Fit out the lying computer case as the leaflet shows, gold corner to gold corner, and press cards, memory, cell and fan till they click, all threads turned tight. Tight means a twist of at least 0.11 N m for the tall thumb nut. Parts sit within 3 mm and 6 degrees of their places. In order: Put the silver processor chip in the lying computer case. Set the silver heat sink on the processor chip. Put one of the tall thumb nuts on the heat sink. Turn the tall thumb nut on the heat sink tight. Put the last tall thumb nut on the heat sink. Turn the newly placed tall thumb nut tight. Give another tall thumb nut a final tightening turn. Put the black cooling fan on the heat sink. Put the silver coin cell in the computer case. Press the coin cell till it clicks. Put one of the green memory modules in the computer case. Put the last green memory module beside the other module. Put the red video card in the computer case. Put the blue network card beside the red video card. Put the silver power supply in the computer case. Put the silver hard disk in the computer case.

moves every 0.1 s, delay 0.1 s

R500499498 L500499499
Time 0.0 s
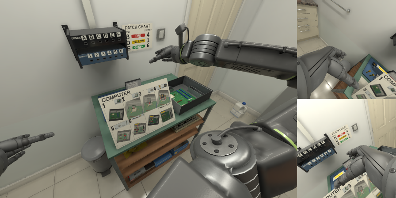C541 R505539365413542526530501596081t513490603i518589604m503590605r489590602l476588586e601529294 L421569292525553581595469491081t513510603i518411604m503411605r489410602l476412586e383536199 E455540

R503502500501501497500
R507506502503501493500
R513511506506502487500 L500500498
R517515508508503483500
R520518509509504480500
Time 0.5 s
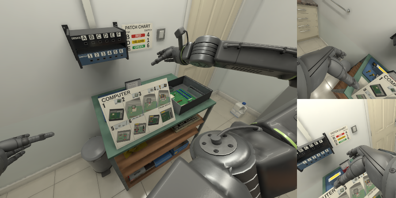C541 R509543367420551531531492595081t513490603i518589604m503590605r489590602l476588586e601527292 L421569292525553581595469491081t513510603i518411604m503411605r489410602l476412586e383536199 E455540

R521519509509504479500
R521520509509503479500
R522522509508503478500
R522523508508503478500
R522524508508503478500
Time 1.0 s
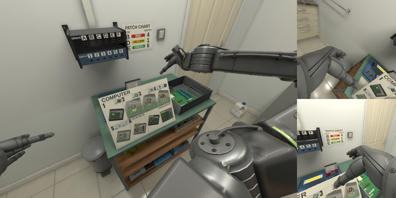C541 R519553372441569542529470591081t513490603i518589604m503590605r489590602l476588586e600524290 L421569292525553581595469491081t513510603i518411604m503411605r489410602l476412586e383537199 E455540

R523526508508502478500
R523527507507502478500
R525530506506501478500
R525532505506501477500
R527535504505501477500
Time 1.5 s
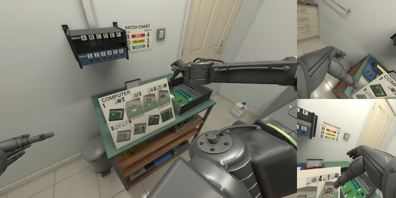C541 R530566376467579551518453586081t513490603i518589604m503590605r489590602l476588586e600524291 L421569292525553581595469491081t513510603i518411604m503411605r489410602l476412586e383537199 E455540

R527537503504501477500
R529542502502500477500e496498508
R531546500501499477500
R533551496498499478500
R533554493496498480500
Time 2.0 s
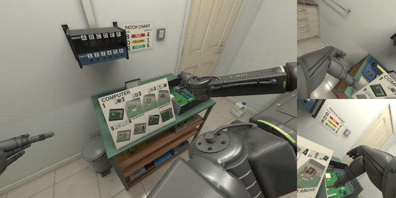C541 R544585378495584554500446584081t513490603i518589604m503590605r489590602l476588586e599524294 L421569292525553581595469491081t513510603i518411604m503411605r489410602l476412586e383536199 E455540

R531555489493498483500
R530554486491497487500
R525548485491497491500
R520539486491498494500
R513526489494499497500
